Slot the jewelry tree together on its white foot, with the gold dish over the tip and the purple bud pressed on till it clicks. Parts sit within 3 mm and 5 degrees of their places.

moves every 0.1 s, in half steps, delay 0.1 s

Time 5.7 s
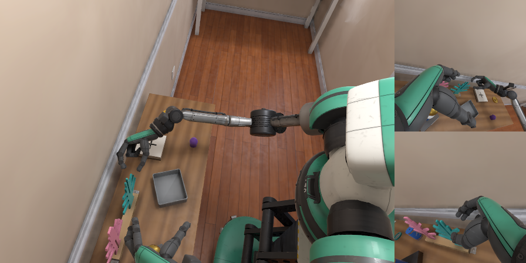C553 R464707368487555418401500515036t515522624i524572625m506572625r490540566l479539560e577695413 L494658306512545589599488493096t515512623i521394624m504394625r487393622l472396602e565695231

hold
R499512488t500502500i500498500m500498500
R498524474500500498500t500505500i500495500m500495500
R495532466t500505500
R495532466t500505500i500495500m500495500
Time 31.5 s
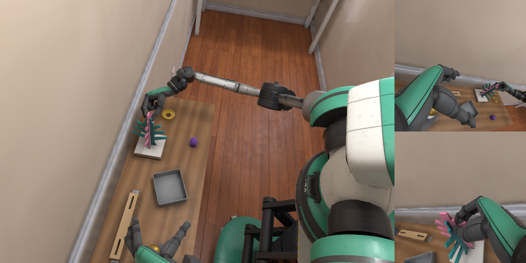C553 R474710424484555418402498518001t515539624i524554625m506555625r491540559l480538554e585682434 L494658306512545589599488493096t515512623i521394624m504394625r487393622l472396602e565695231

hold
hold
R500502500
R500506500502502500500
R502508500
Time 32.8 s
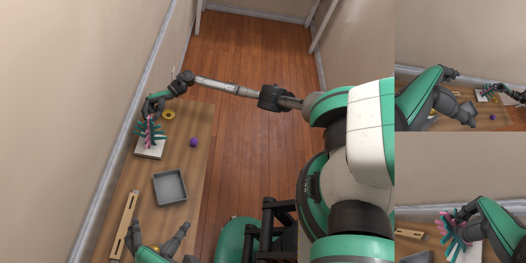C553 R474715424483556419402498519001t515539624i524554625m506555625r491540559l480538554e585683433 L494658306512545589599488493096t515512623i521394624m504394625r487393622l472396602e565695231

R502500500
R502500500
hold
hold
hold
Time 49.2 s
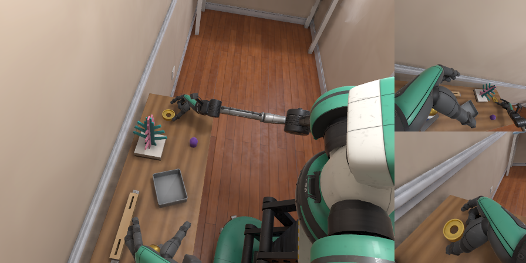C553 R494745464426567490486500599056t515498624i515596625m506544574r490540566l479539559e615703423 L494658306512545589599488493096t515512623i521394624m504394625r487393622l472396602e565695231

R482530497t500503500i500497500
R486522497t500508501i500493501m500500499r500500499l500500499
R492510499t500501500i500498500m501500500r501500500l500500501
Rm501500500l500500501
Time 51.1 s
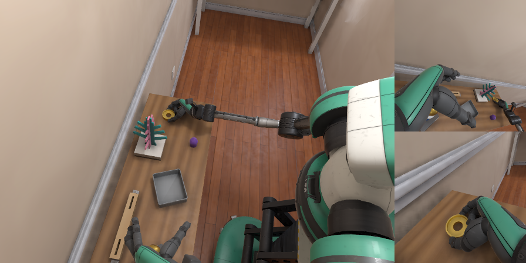C553 R490751463426567490487500599034t515512624i515579625m506544572r490540563l479539557e609705419 L494658306512545589599488493096t515512623i521394624m504394625r487393622l472396602e565695231

Ri501486498m500500497r500500497
Rm500500497r500500497l500500498
R500496500m500500497r500500497l500500498
R500486500
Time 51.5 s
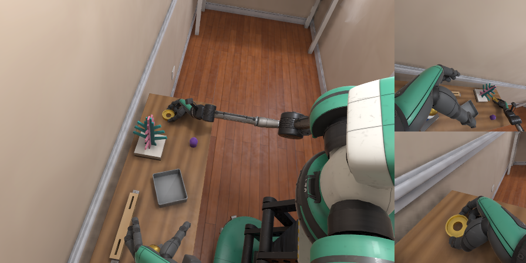C553 R490750463426567490487500599034t515512624i515579625m506544568r490540560l479539554e609705419 L494658306512545589599488493096t515512623i521394624m504394625r487393622l472396602e565695231

R500470500m500500497r500501498l500501498
R500454496e511492517
R500442494e512490519
R497432486m500501498r499501499l500501499e507490517
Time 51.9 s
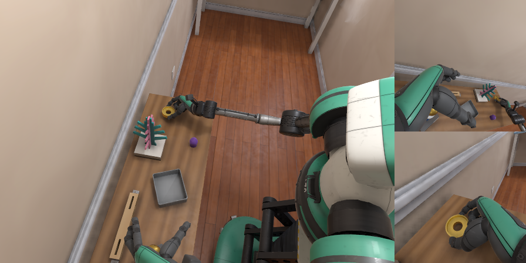C553 R490743463426567490487500599034t515512624i515579625m506544565r491541558l479540552e611704421 L494658306512545589599488493096t515512623i521394624m504394625r487393622l472396602e565695232

R492420479e503490514
R489412469e495492512
R487406461r500501499l500501499e489492509
R482408451500500500500e478494504
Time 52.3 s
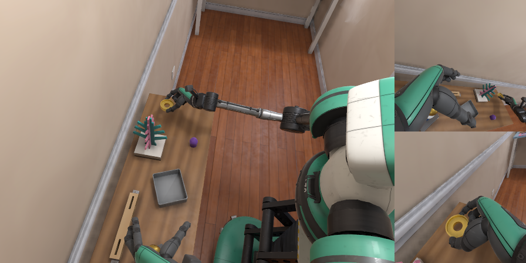C553 R488726457426567490487500599035t515512624i515579625m506545563r490541557l478541551e612702424 L494658306512545589599488493096t515512623i521394624m504394625r487393622l472396602e565695231

R479410443e468496499
R477420436e461498491
R474426430e455500486
R471438420e450500478
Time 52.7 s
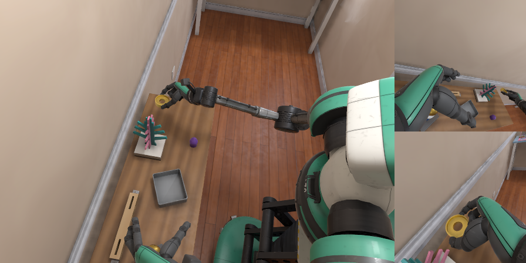C553 R484707445426567490487500599035t515512624i515579625m506545563r490542556l478542551e605701424 L494658306512545589599488493096t515512623i521394624m504394625r487393622l472396602e565695231

R471448416e448502472
R471456420e447500470
R474466428e454498472
R477480440
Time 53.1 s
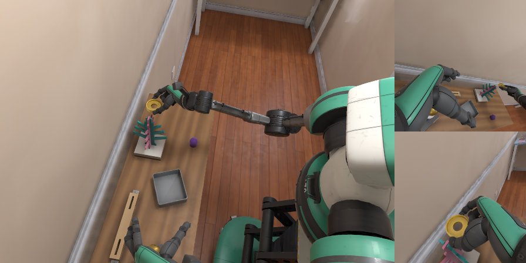C553 R477696427426567490487500599035t515512624i515579625m506545563r490542556l478542551e594701418 L493658306512545589599488493096t515512623i521394624m504394625r487393622l472396602e565695231

R482496451
R492514471
R497522488
R500516498
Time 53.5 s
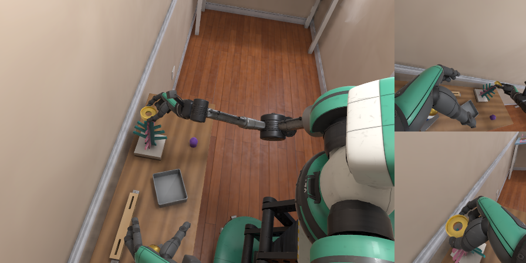C553 R474697418427567490487500599035t515512624i515579625m506545563r490542556l478542551e589702413 L493658306512545589599488493096t515512623i521394624m504394625r487393622l472396602e565695231

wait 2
R500500500
hold
R500504502
R500506502
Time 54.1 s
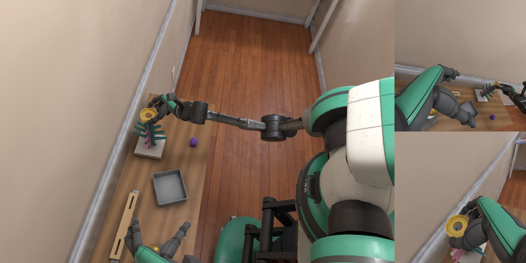C553 R474698418426567490487500599035t515512624i515579625m506545563r490542556l478542551e589702413 L494658306512545589599488493096t515512623i521394624m504394625r487393622l472396602e565695231

R500508502498500498500
R500508502
R500510500
R500510500
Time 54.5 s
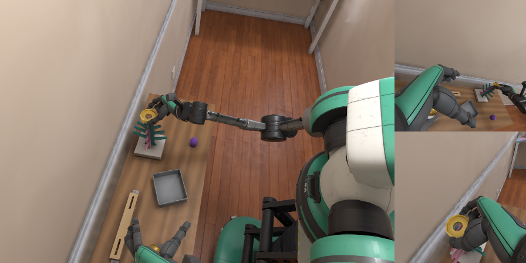C553 R474700419427567489487501599035t515512624i515579625m506545563r490542556l478542551e590702413 L494658306512545589599488493096t515512623i521394624m504394625r487393622l472396602e565695231

R500508500
R500508500
R500510500
R500510500
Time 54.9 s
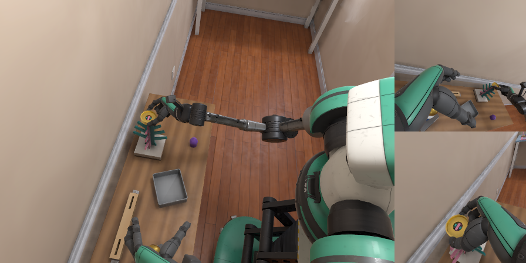C553 R474702419427568489487501599035t515512624i515579625m506545563r490542556l478542551e590703412 L494658306512545589599488493096t515512623i521394624m504394625r487393622l472396602e565695231

R500508500
R500508500
R500510500
R502510500
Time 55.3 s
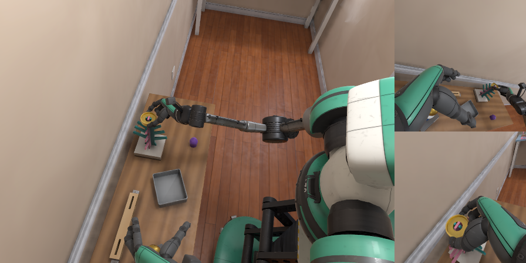C553 R474704419427567489487501599035t515512624i515579625m506545563r490542556l478542551e591703412 L494658306512545589599488493096t515512623i521394624m504394625r487393622l472396602e565695231

R502510500e504500506
R500508500
R500504500
hold
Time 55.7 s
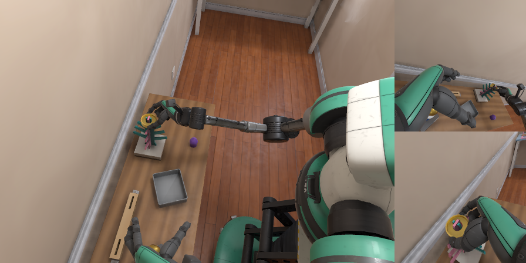C553 R474707419427567490487501599035t515512624i516579625m506545563r490542556l478542551e592703413 L494658306512545589599488493096t515512623i521394624m504394625r487393622l472396602e565695231

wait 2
R500500500t501507499i500493499
Rt499500500i499500500
R502498500t500499500i500501500
R504494502t500499500i501501500
R512486503t500498500i500502500
R520476502t500497500i500502500
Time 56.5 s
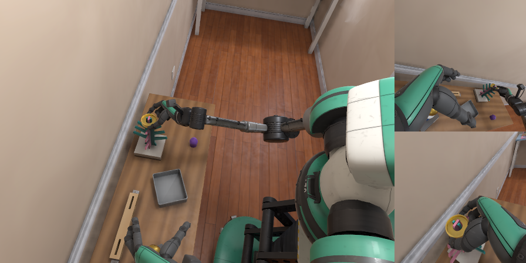C553 R474706419427568490487501599038t515510624i516581625m506545563r490542556l478542551e592704413 L493658306512545589599488493096t515512623i521394624m504394625r487393622l472396602e565695231

R532466503t500493500i500508500m500499504r500500503l500498503
R547464508500498502500t500495500i500507500m500498507r500499503l500499503
R564486517500490502500m500498507r500498507l501498505
R578514522498482504500m500500506r500499505e600500544
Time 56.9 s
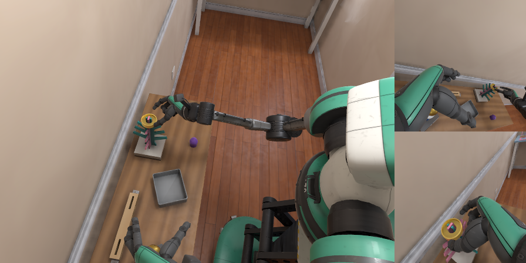C553 R481700420427567489486501599046t515505624i516588625m506543567r490542558l478541553e597704415 L493658306512545589599488493096t515512623i521394624m504394625r487393622l472396602e565695231

R584536527498478506500m500501504r500500504l500500503
R586546527498474506500m500501503r500500502l500500503
R586552527496472506500r500500502l500500502
R586554527496472506500r500500502
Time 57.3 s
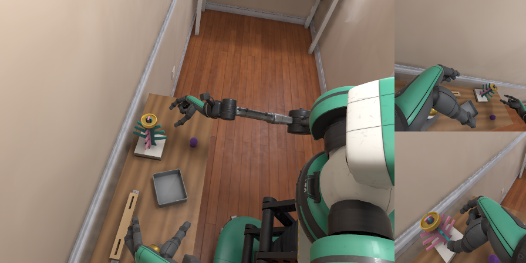C553 R499706425427564477471501596047t515504624i515589625m506543573r490540564l478540557e622702424 L494658306512545589599488493096t515512623i521394624m504394625r487393622l472396602e565695231

R586554527499474508500l501500501e624436524
R584554525499474508500e608426521
R574554520496476506500l500499501e580432518
R559556515498480504500
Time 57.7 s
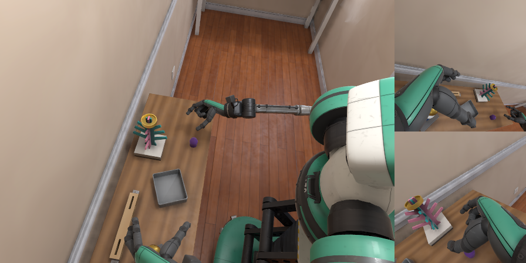C553 R518718430430560462452500588047t515504624i515589625m506544574r490540566l479540559e649689429 L494658306512545589599488493096t515512623i521394624m504394625r487393622l472396602e565695231

R533558505498486504500
R508554495498490502500
R493544491
R489530491
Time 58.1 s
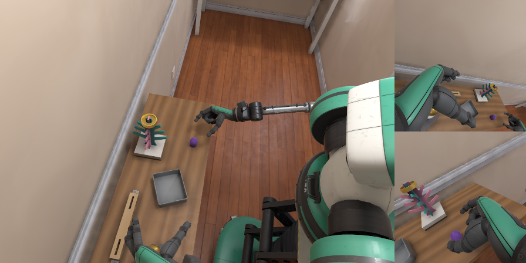C553 R526730431433557453442500582047t515504624i515589625m506544574r490540566l478539560e655684431 L494658306512545589599488493096t515512623i521394624m504394625r487393622l472396602e565695231

R494516495
hold
hold
R500500500
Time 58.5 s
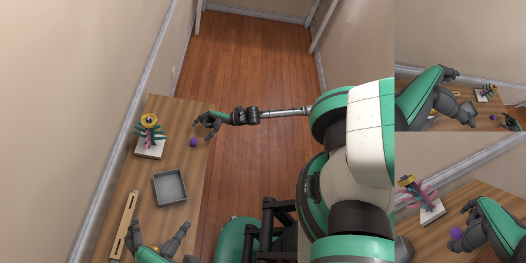C553 R525734429433557452442500581047t515504624i515589625m506544574r490540566l478539560e653686429 L494658306512545589599488493096t515512623i521394624m504394625r487393622l472396602e565695231

R498502500t500503500i500497500
R494516495t500508500i500492500
R487530491t500512500i500489500
R481536489502500500500t500504500i500496500
R481536488i500499500
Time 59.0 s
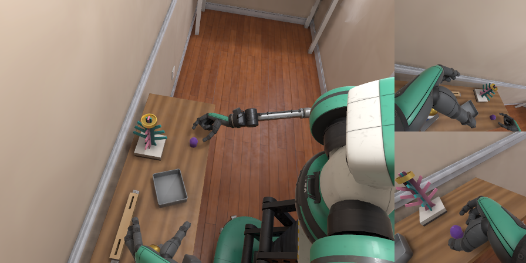C553 R523737428433557452442500581036t515511624i515581625m506544574r490540566l478539560e651689428 L494658306512545589599488493096t515512623i521394624m504394625r487393622l472396602e565695231

R483532487t500502500i500498500
R487522491
R494510495t500504500
Rt500505499i500494499l501500499
